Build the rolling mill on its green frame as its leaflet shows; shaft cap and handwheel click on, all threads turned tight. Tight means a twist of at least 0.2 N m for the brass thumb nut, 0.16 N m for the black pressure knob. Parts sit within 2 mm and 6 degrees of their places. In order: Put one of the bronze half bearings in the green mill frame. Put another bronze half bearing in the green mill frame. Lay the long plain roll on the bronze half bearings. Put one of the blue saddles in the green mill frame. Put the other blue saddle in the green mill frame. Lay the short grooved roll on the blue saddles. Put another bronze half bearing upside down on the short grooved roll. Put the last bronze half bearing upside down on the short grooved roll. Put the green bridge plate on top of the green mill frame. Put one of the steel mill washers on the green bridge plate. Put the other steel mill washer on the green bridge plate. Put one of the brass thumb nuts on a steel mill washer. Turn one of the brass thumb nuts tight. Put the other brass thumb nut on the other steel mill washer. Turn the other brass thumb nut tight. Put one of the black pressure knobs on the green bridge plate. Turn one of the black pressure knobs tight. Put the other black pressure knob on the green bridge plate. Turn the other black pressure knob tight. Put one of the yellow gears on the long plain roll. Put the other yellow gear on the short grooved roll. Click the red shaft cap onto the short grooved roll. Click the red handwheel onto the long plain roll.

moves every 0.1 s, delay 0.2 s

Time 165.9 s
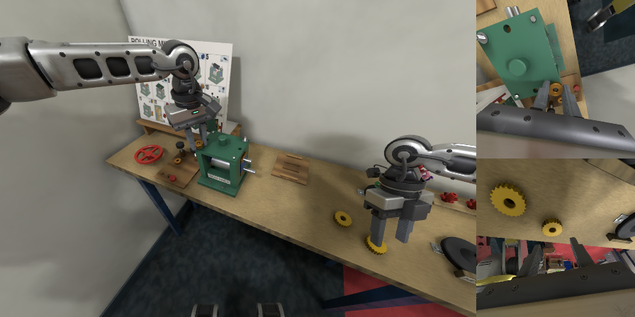C544 R588601283506586450599500512056e625532255 L470575341500600500420500440024e412516298

L499500500500522500500
L499500500500543500500
L500500499500555500500
L500500499500557500500
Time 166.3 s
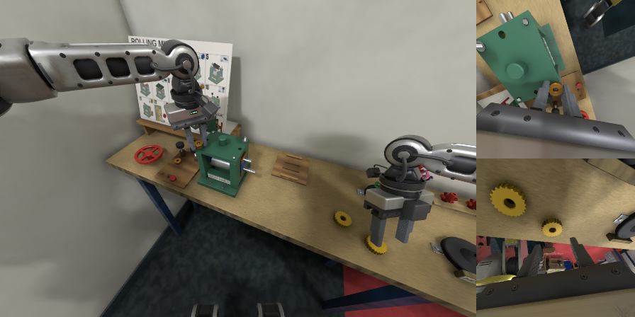C544 R588601283506586450599500512056e625532255 L470575341500600500410500457025e412516298

L499500499500557500500e499502500
L499500500500554500500
L499500500500535500500
hold
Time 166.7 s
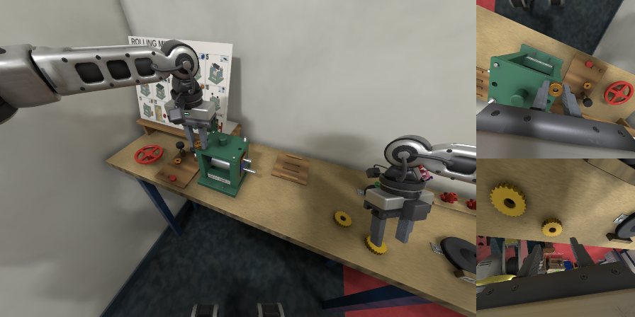C544 R587601283506586450599500512056e625532255 L470575340500600500406500535025e411518298

hold
hold
L500500500501502500510
L500500500501502500509
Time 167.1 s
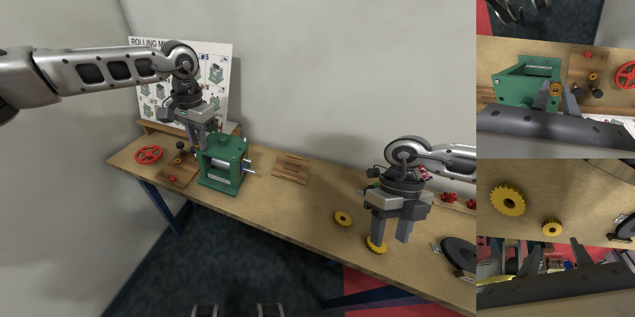C544 R588601283506586450599500512056e625532255 L470575341500600500415501553024e411519299

L500500500500501500500
hold
L500494500500498500500
L500484500500495500500
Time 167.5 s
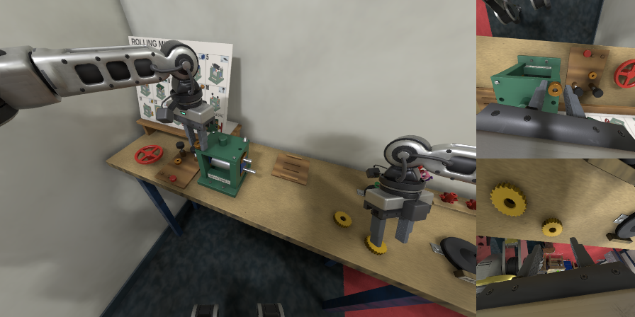C544 R588601283506586450599500512056e625532255 L470575341500600500416500554033e411519298

L500473500500485500504
L500467500500471500500
L497469502500460500500
L491478506500455500500e500486496
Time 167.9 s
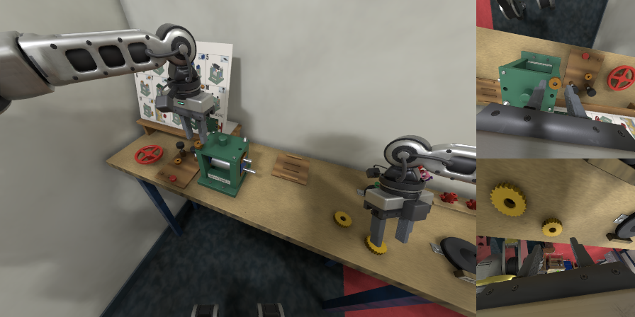C544 R588601283506586450599500512056e625532255 L470567341500600500408500540037e411516298

L483492510500453500500e496491495
L476507514499452500500e492498495
L471517517499453500500
L469522518500453500500
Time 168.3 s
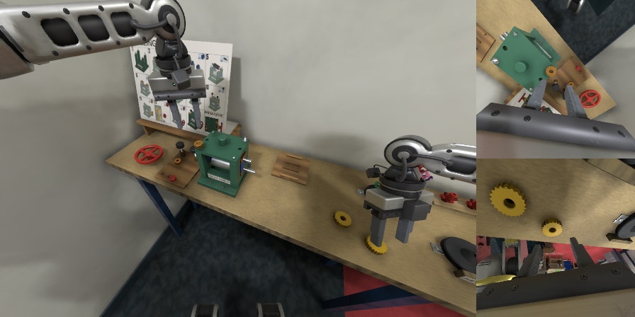C544 R588601283506586450599500512056e625532255 L465559344500600500403500475037e411510296

L469523518500453500500
L470523518500453500500
L472524517500453500500
L476527515501453501500
